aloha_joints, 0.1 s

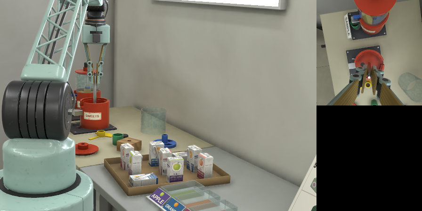R joints -25 57 49 0 74 167, 965 446 224, 0 1 -100, 62 -78 0, 13. Torso joints 157. Base. Camera -869 -736 625, 88 41 -23, 43 -90 3
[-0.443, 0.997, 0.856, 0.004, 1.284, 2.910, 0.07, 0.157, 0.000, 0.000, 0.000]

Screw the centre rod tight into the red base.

[-0.445, 1.001, 0.848, -0.002, 1.294, 2.905, 0.14, 0.157, 0.000, 0.000, 0.000]
